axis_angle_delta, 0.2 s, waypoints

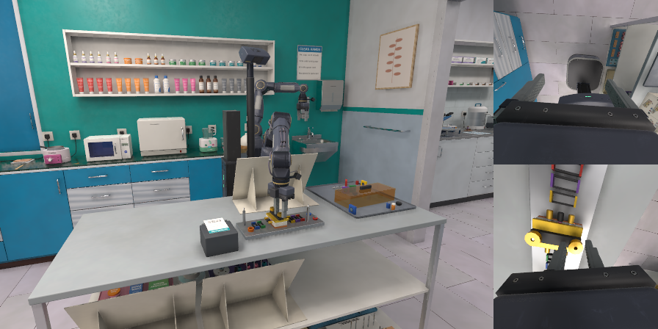R -126 -773 81, 0 0 -100, 36 -93 0, 33. L 418 151 385, 0 0 -100, 0 -100 0, 110. Base. Camera -527 -1747 537, 25 94 -23, 97 -26 -1

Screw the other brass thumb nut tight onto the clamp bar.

right position: 0.0 0.0 0.0; rotation: -0.13 -0.05 0.99 3.1; gripper: 1.7
left position: 0.0 0.0 0.0; rotation: -0.90 -0.43 -0.06 0.1
base: 0.0 0.0 0.0
